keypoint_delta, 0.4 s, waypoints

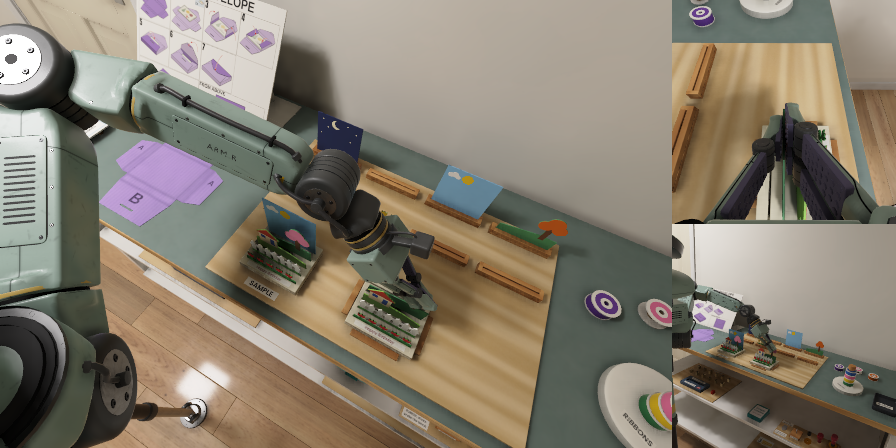R 165 478 168, 63 69 -34, -48 0 -88, 2. Base. Camera 583, 5 84 53, 100 -6 0

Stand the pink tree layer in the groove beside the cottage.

R493511505505493492509492500
